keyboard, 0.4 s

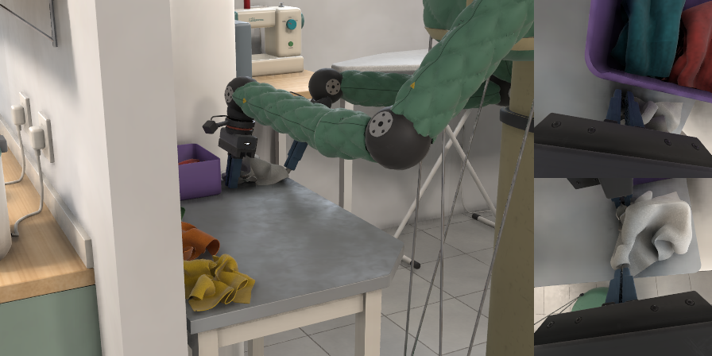R 49 520 1791, -43 86 -26, -53 0 85, 2. L -93 545 1734, -16 98 -7, -43 0 90, 8. Base. Camera 560, 0 30 96, 100 2 0

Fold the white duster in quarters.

R> a6 s7 q1 x2 L> a5 s9 q1 x1 B -3 0 -0.4
